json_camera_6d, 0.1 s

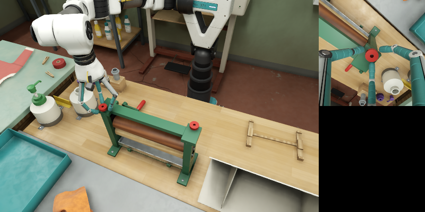R -199 3 766, 5 66 75, -96 -18 22, 38, tips 0 -26 200, 22 12 200, -22 13 200. Base. Camera 830, -5 -66 -75
{"arm": {"position": [-0.199, 0.003, 0.766], "rotation": [-0.274, 0.726, -0.630, -0.961, -0.176, 0.216], "gripper": 0.038, "thumb": [0.000, -0.026, 0.200], "index": [0.022, 0.012, 0.200], "middle": [-0.022, 0.013, 0.200]}, "base": [0.000, 0.000, 0.000]}

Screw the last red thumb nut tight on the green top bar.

{"arm": {"position": [-0.199, 0.003, 0.765], "rotation": [0.399, 0.670, -0.625, -0.916, 0.328, -0.233], "gripper": 0.038, "thumb": [0.000, -0.026, 0.200], "index": [0.022, 0.012, 0.200], "middle": [-0.021, 0.013, 0.200]}, "base": [0.000, 0.000, 0.000]}
